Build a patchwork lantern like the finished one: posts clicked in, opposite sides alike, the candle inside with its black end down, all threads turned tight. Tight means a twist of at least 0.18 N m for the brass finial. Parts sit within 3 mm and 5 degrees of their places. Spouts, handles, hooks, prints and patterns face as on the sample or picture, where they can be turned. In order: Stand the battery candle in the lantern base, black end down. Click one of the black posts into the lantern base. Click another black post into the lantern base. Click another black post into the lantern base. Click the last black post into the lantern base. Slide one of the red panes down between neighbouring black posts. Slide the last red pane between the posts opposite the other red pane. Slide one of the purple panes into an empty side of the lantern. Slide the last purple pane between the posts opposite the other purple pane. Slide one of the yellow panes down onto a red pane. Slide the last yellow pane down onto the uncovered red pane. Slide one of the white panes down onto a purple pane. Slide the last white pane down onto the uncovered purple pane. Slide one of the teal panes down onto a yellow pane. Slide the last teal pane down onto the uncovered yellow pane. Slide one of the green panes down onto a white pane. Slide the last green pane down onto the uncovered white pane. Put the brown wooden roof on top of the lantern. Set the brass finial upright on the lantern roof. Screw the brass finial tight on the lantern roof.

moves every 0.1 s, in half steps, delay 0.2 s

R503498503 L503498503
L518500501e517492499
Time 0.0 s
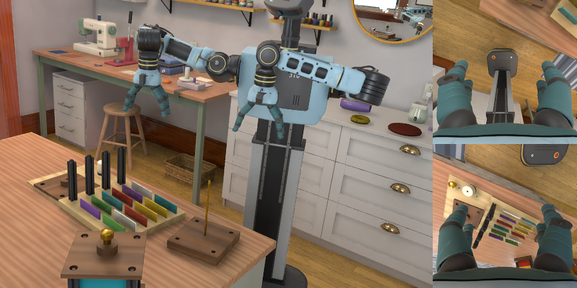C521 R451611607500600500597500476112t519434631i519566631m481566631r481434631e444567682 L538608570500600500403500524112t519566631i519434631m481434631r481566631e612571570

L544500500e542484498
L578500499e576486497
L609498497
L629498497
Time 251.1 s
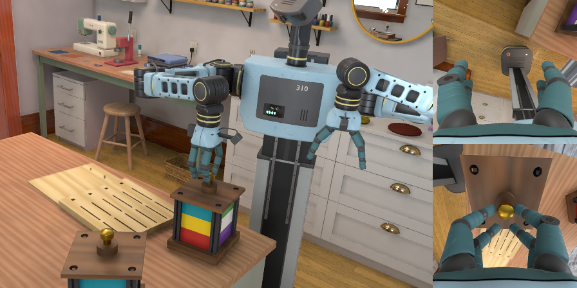C521 R500624524500600500442500419025t518480631i519521631m481515630r481486631e455583585 L584608527500600500404500529112t519566631i519434631m481434631r481566631e657575536

R520498513500630500500m500485492r500515492
R522498510500630500500t500514495i500475489m500487494r500513494
R521498507500630500500
R521498503500630500500i500474489m500488494
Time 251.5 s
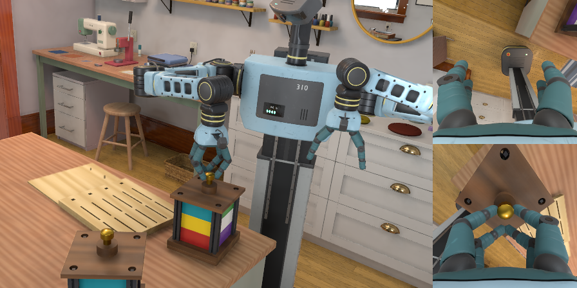C521 R503625525500600500401500487020t518483630i519519631m481506627r481495627e456582584 L584608527500600500404500529112t519566631i519434631m481434631r481566631e657574536

R522498498500630500500
R521498496500630500500
R518498492500630500500e516490484
R516500488498630499500
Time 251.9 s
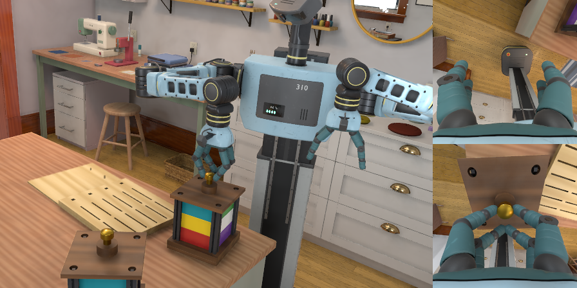C521 R506624524499600500423499563020t518482630i519518631m481506627r481495627e458582582 L584608527500600500404500529112t519566631i519434631m481434631r481566631e657574536

R513500485498630499500
R509498484500630500500
R505498482500630500500
R501500482500630500500
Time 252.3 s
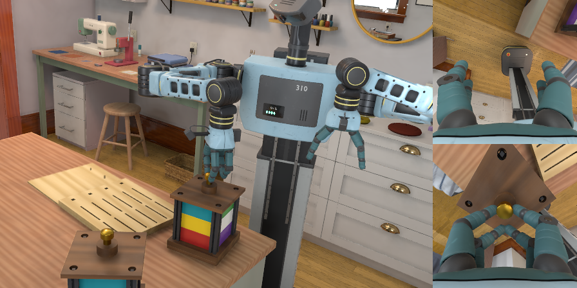C521 R508625522500600500483500599020t518482630i519518631m481506627r481495627e459580581 L584608527500600500404500529112t519566631i519434631m481434631r481566631e657575536

R498500483500630500500
R494498485498630499500
R491498488498630499500
R487500490500630500500
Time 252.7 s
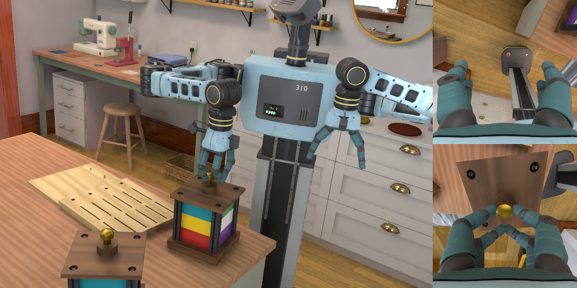C521 R507625518500600500568500573020t518482630i519518631m481506627r481495627e461580579 L584608527500600500404500529112t519566631i519434631m481434631r481566631e657575536

R485500494500630500500i500477489
R483500497500630500500
R483500502498630499500
R485498503500616500500
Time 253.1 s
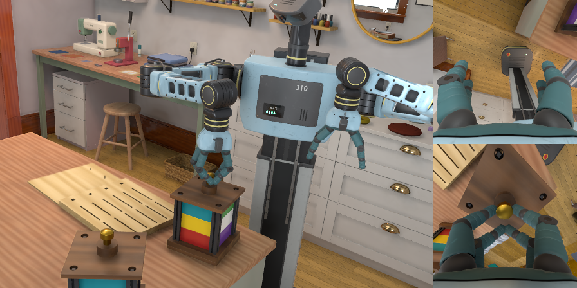C521 R504625517500600500600500501020t518482630i519518631m481506627r481495627e461580579 L584608527500600500404500529112t519566631i519434631m481434631r481566631e657575536

R488498505500594500500
R494500503500560500500
hold
hold
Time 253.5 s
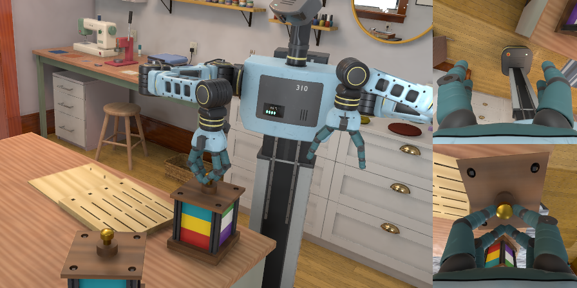C521 R501625518500600500582500443020t518482630i519518631m481506627r481495627e459580581 L584608527500600500404500529112t519566631i519434631m481434631r481566631e657575536

R500498500
Re499494502
hold
hold
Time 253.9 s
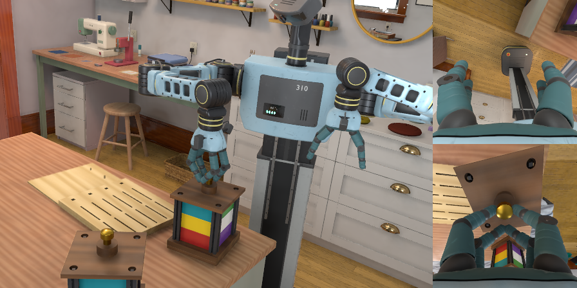C521 R501625518500600500580500440020t518482630i519518631m481506627r481495627e459580581 L584608527500600500404500529112t519566631i519434631m481434631r481566631e657575536

R500500500500502500500t500512496i500481492m500490495r500510495
R500500500500500500500t500505498i500493497m500496498r500504498
R504498497500476500500t500499500i500501500m500501500r500499500
R509498496498444499500t500497500i500503500m500503500r500497500
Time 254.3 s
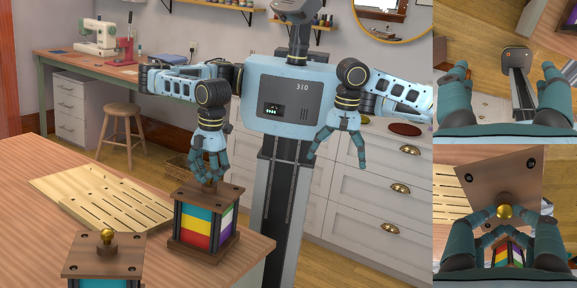C521 R501625518500600500580500440020t518481630i519518631m481506627r481495627e459579581 L584608527500600500404500529112t519566631i519434631m481434631r481566631e657574536

R514500496498410499500t500495500i500505500m500505500r500495500
R518500496500388500500t500494500i500506500m500512502r500487502
R521500500500374500500t500494501i500504500m500513503r500486503
R522498506500370500500t500499501m500512503r500488503
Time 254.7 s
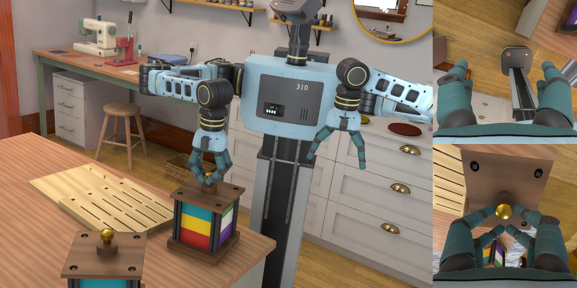C521 R503625517500600500597500474028t518477630i519521631m481510627r481491628e460579580 L584608527500600500404500529112t519566631i519434631m481434631r481566631e657574536

R521498512500370500500r500492502
R517498514500370500500m500505501
R516500516500370500500
R513500519498368499500r500498500
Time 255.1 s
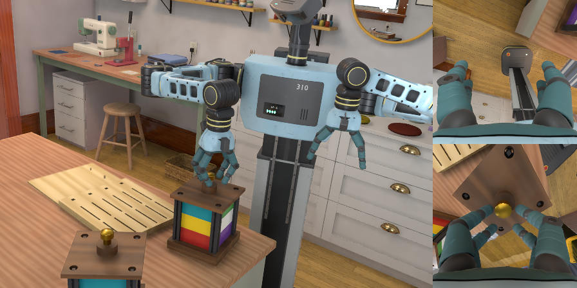C521 R507625518500600500580500560033t518475631i519524631m481522631r481478631e461580578 L584608527500600500404500529112t519566631i519434631m481434631r481566631e657574536

R509500521498368499500
R503498523500370500500
R499498522500370500500e490500510
R496498523500370500500e489498512
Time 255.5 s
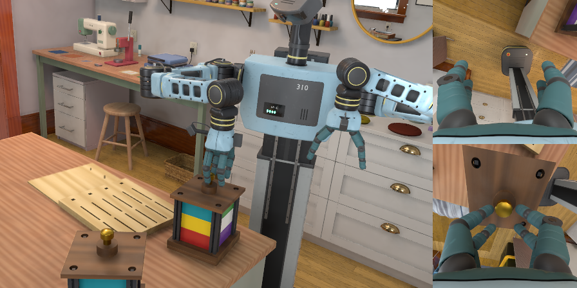C521 R509625521500600500510500600033t518475631i519524631m481524631r481476631e460581579 L584608527500600500404500529112t519566631i519434631m481434631r481566631e657574536

R493500521500368500500e489500512
R489500519500368500500e489504512
R486498517500368500500e489506512
R482498515500370500500e488504514
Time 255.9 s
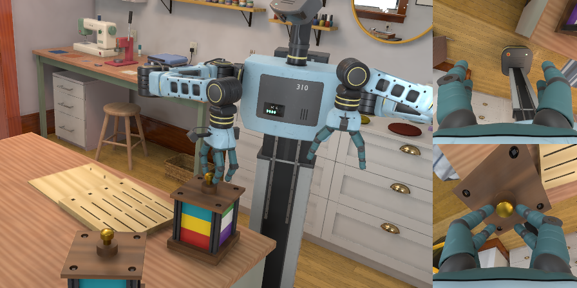C521 R508625524500600500442500581033t518475631i519524631m481524631r481476631e459581581 L584608527500600500404500529112t519566631i519434631m481434631r481566631e657575536

R481500510500370500500e488504514
R479500504500370500500
R479500500500370500500
R479498497500370500500
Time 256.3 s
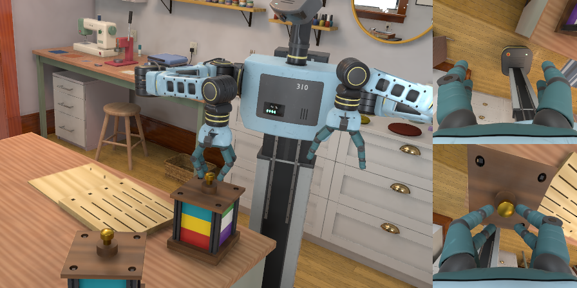C521 R504625526500600500400500503033t518475631i519524631m481524631r481476631e456582584 L584608527500600500404500529112t519566631i519434631m481434631r481566631e657574536

R481498494500368500500
R484498488500368500500
R487500486500368500500
R491500483500370500500
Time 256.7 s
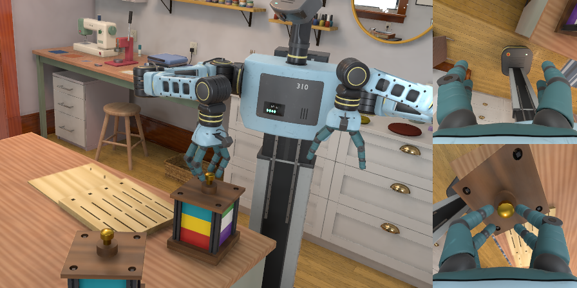C521 R501625524500600500430500428033t518475631i519524631m481524631r481476631e455583585 L584608527500600500404500529112t519566631i519434631m481434631r481566631e657574536

R495500484500370500500
R501498482498372499500
R502498485497386501500
R502498488499408502500t500506500i500494500m500495500r500505500
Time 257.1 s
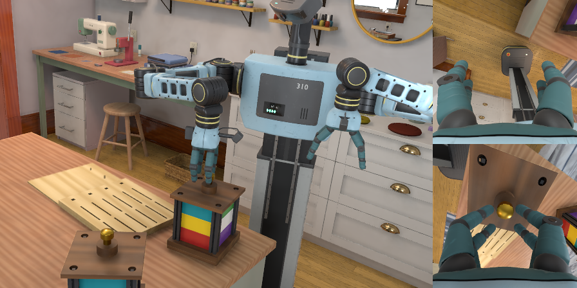C521 R499625521500600500504500400033t518475631i519524631m481524631r481476631e457583583 L584608527500600500404500529112t519566631i519434631m481434631r481566631e657574536

R503500495499446502500t500503500i500498500m500498500r500502500
R502500501500484500500t500507498i500490498m500490498r500510498
R499500506500524500500t500506500i500495500m500496500r500504500
R498498512500558500500t500502500r500504500
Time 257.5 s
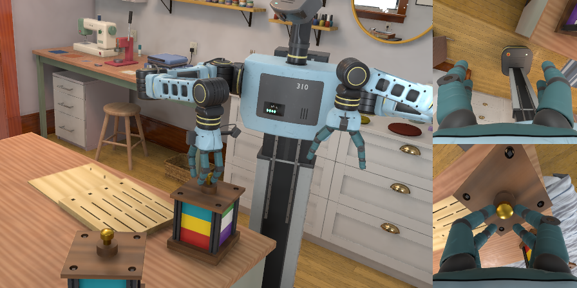C521 R500625519500600500543500410025t518479631i519521631m481521631r481479631e458583582 L584608527500600500404500529112t519566631i519434631m481434631r481566631e657574536

R497498517500590500500t500499500i500502500m500498501r500503501e492494509
R500500521500612500500m500497501r500503501
R502500522500624500500t500504499i500495499m500498500r500502500
R506498522500628500500t500510497i500485496m500489496r500510496
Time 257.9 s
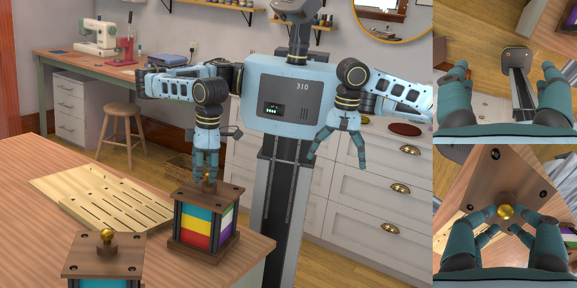C521 R499625521500600500506500400024t518480631i519521631m481517631r481483631e457583583 L584608527500600500404500529112t519566631i519434631m481434631r481566631e657574536

R512498520500630500500t500516495i500476491m500482491r500518491
R514498519500630500500t500516494i500474489m500480490r500520490
R516498516500630500500t500516493i500473488
R518500513500630500500t500516494e505494496
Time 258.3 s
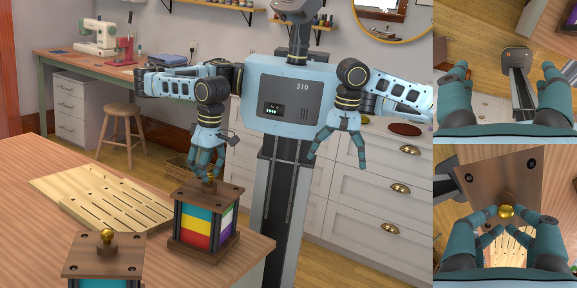C521 R501625524500600500425500434020t518483630i519519631m481506627r481494627e455583585 L584608527500600500404500529112t519566631i519434631m481434631r481566631e657574536

R520500509500630500500
R521498507498630499500
R521498503498630499500
R522498498500630500500
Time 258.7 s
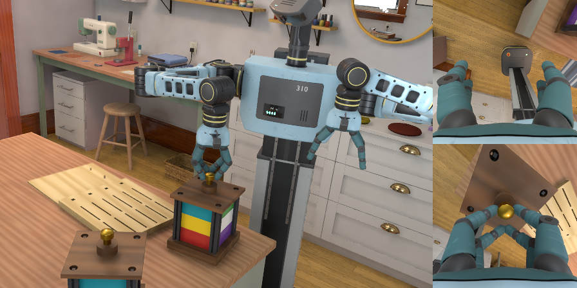C521 R504625525500600500400500509020t518483630i519519631m481506627r481494627e456582584 L584608527500600500404500529112t519566631i519434631m481434631r481566631e657575536

R519500495500630500500
R517500491500630500500
R514500487500630500500
R511500485500630500500
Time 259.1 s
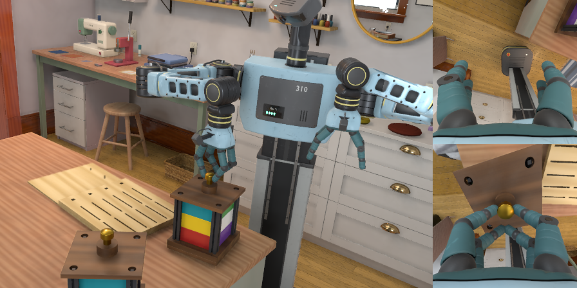C521 R507625524499600500438500579020t518483630i519519631m481506627r481494627e458581582 L584608527500600500404500529112t519566631i519434631m481434631r481566631e657575536

R509500484500630500500
R504500484500630500500
R502500485498630499500
R497500485498630499500e506494494
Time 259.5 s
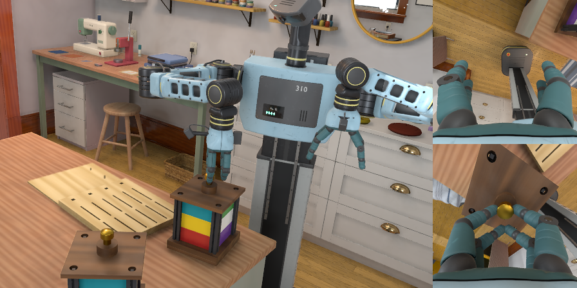C521 R508625520499600500515500599020t518483631i519519631m481506627r481494627e461581579 L584608527500600500404500529112t519566631i519434631m481434631r481566631e657575536

R493500487500632500500e505492496
R491500488500632500500
R489500491500630500500
R485500494498630499500
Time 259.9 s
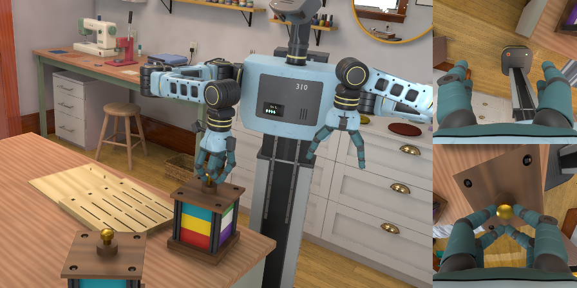C521 R506625518499600500583500556019t518482631i519518631m481506627r481494627e461580579 L584608527500600500404500529112t519566631i519434631m481434631r481566631e657574536

R483500497498630499500
R483500502500628500500
R486500504500612500500
R488500505500592500500
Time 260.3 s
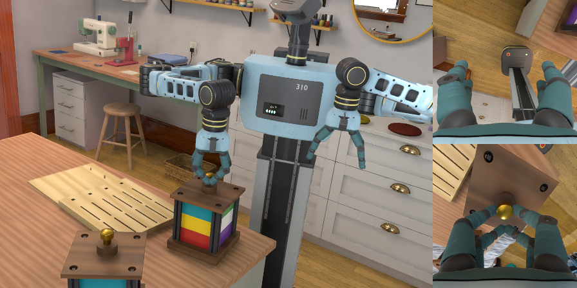C521 R503625517500600500598500479019t518482631i519518631m481506627r481494627e460580580 L584608527500600500404500529112t519566631i519434631m481434631r481566631e657574536

R494500503498556499500
R499500502498526499500
R500500500500508500500
hold
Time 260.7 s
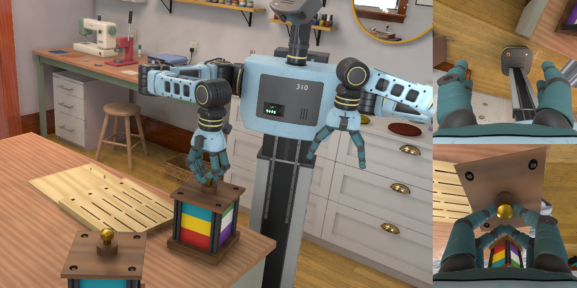C521 R501625518500600500581500441019t518482631i519518631m481506627r481494627e459580581 L584608527500600500404500529112t519566631i519434631m481434631r481566631e657574536

hold
R500500500500502500500t500513495i500481492m500492496r500509496
R500500500498498499500t500504499i500493498m500497499r500503499
R504500497498476499500t500499500i500501500m500501500r500499500
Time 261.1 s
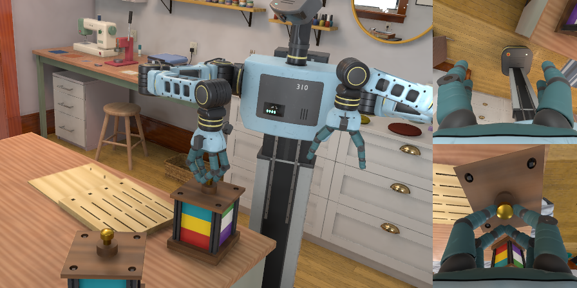C521 R501625518500600500580501440020t518482631i519518631m481506627r481494627e459580581 L584608527500600500404500529112t519566631i519434631m481434631r481566631e657574536

R509500496500444500500t500497500i500503500m500503500r500497500
R515500494500410500500t500495500i500505500m500505500r500495500
R518500496500386500500t500494500i500507500m500512502r500488502
R521500500498374499500t500494500i500504500m500513503r500487503
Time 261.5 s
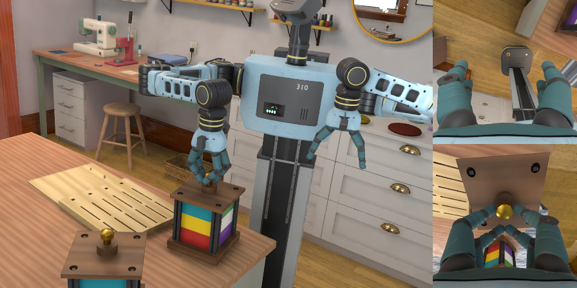C521 R502625517500600500594500465026t518479631i519521631m481508627r481492627e460580580 L584608527500600500404500529112t519566631i519434631m481434631r481566631e657574536

R522498506498370499500t500498500m500512503r500488503e509494491
R520498509500370500500t500501500m500508502r500492502
R518498513499370502500i500499500
R514498517500370500500m500503501r500497501
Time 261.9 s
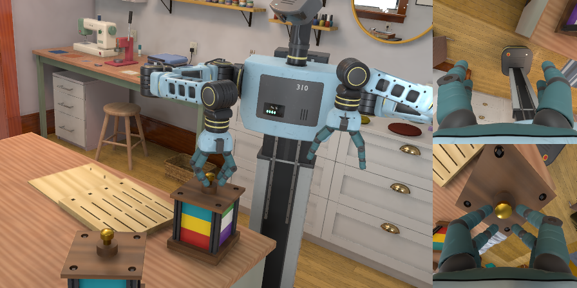C521 R506625517500600500594500534035t518474631i519525631m481520630r481480630e461580579 L584608527500600500404500529112t519566631i519434631m481434631r481566631e657575536

R513498519500370500500
R509498521500370500500
R505500524500368500500
R501500523500368500500
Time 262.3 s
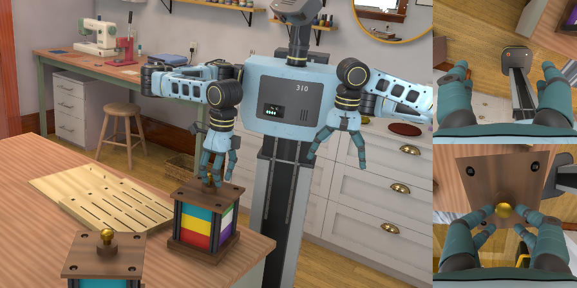C521 R508625520500600500530500595032t518476631i519524631m481524631r481476631e461580579 L584608527500600500404500529112t519566631i519434631m481434631r481566631e657575536

R496500523500368500500
R492498523500370500500
R488498521500370500500
R486498517500370500500
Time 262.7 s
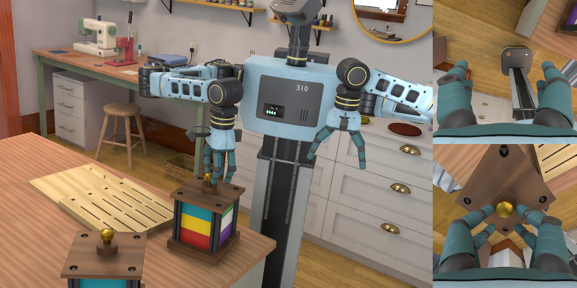C521 R508625524500600500450500587032t518476631i519524631m481524631r481476631e459582581 L584608527500600500404500529112t519566631i519434631m481434631r481566631e657575536

R481500513500370500500e488500514
R481500510500368500500e488500514
R479500504500368500500e493500508
R479500500500370500500e493504508
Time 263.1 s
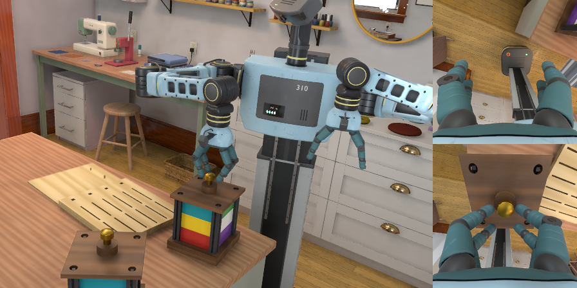C521 R506625526500600500405500533032t518476631i519524631m481524631r481476631e457582583 L584608527500600500404500529112t519566631i519434631m481434631r481566631e657575536

R480500495500370500500e499500502
R481498494500370500500
R483498490500368500500
R487498486500368500500
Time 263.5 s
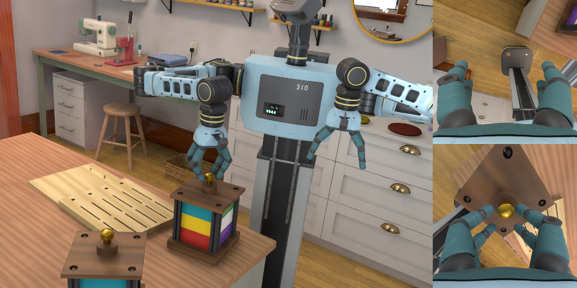C521 R501625525500600500417500444032t518476631i519524631m481524631r481476631e455582585 L584608527500600500404500529112t519566631i519434631m481434631r481566631e657575536

R491500483499368502500
R496500482499370502500
R498498483500372500500
R502498485500388500500
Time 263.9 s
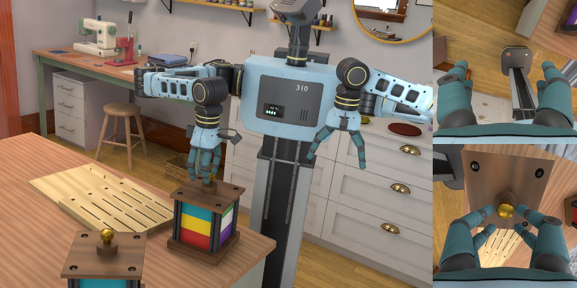C521 R499625522500600500475500403032t518476631i519524631m481524631r481476631e456583584 L584608527500600500404500529112t519566631i519434631m481434631r481566631e657575536

R504498489500410500500t500506500i500495500m500494500r500506500
R503500495500446500500t500510500m500490500r500510500
Rt500505500i500495500m500493500r500505500
Rt501500500i500495500m500495500r500505500
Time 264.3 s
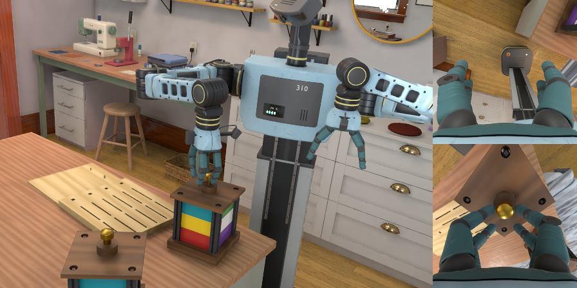C521 R500625519500600500542500409025t518480631i519521631m481520631r481480631e458583582 L584608527500600500404500529112t519566631i519434631m481434631r481566631e657575536

R502498501498502499500t500507497i500490497m500493497r500508497
Rt500520491i500472487m500475487r500526487
R501498503t500530484i500459474m500462474r500538474
Rt500533481i500456468m500464472r500536472
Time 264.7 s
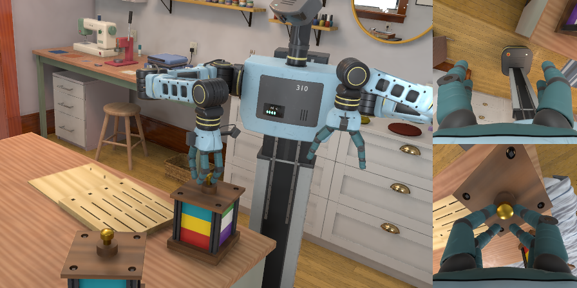C521 R500625519500600500544500410021t519482631i519518631m481510628r481490628e458583582 L584608527500600500404500529112t519566631i519434631m481434631r481566631e657575536

R499498502499504502500t500532482i500457469m500470477r500530477
R499498506500528500500
R497498510500556500500t500531483
R498498515500590500500i500457470
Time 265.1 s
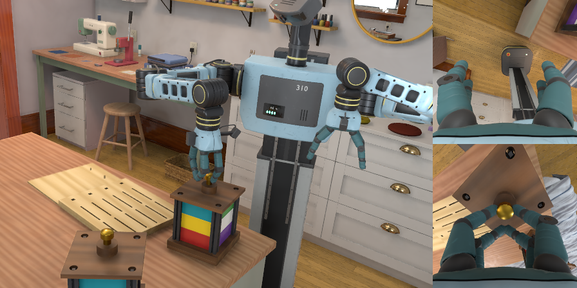C521 R500625520500600500539500408018t519483630i519518631m481505626r481495626e457583582 L584608527500600500404500529112t519566631i519434631m481434631r481566631e657575536

R500498521500612500500
R503498523500624500500e493494508
R506498522500628500500t500530483m500471478r500529478e493492508
R511498522501630498500
